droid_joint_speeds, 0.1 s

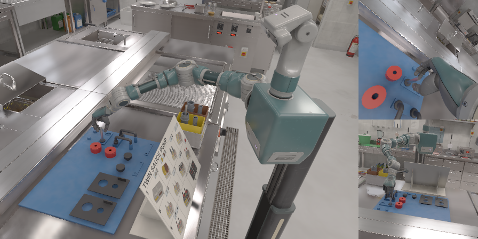R joints 76 51 -95 65 60 -43 49, 687 -382 93, 0 0 -100, 95 -32 -1, 20, tips 15 30 124, 23 65 125, 6 64 126, -10 40 66, -21 39 60. Torso joints 848. Base. Camera 471 681 892, -13 -82 -57, -99 10 8

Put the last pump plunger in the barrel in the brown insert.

[0.00, 0.00, 0.00, 0.00, 0.00, 0.00, 0.00, 0.88, 0.000, 0.020, 0.000, 0.000, -0.020, 0.000, 0.000, -0.030, 0.000, 0.000, 0.000, 0.000, 0.000, 0.000, 0.000, 0.000, 0.000, 0.000, 0.00]
